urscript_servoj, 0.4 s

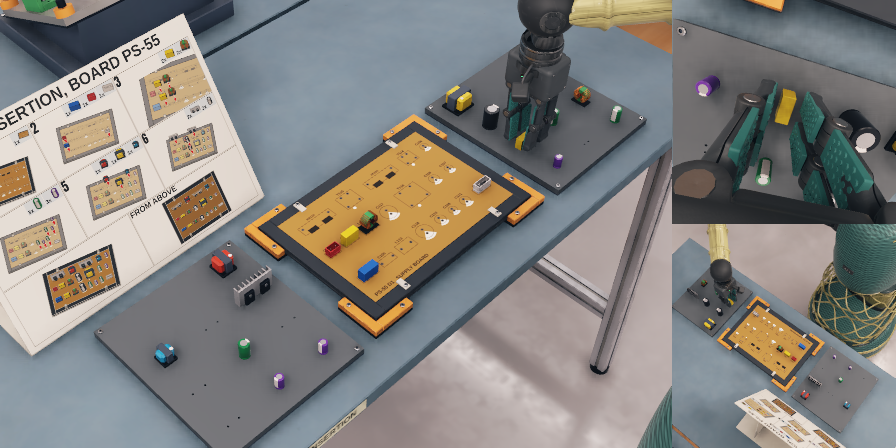R joints 127 54 59 111 -71 -83 -45, 679 -279 44, 0 0 -100, 100 9 0, 25. Torso joints 441. Camera -68 724 1102, 53 -44 -72, -63 -77 0
servoj([2.2108, 0.9403, 1.0358, 1.9399, -1.2351, -1.4533, -0.7815])
rq_move(199)
set_torso([0.441])

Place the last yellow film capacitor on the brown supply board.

servoj([2.2069, 0.9408, 1.0306, 1.9435, -1.2406, -1.4442, -0.7796])
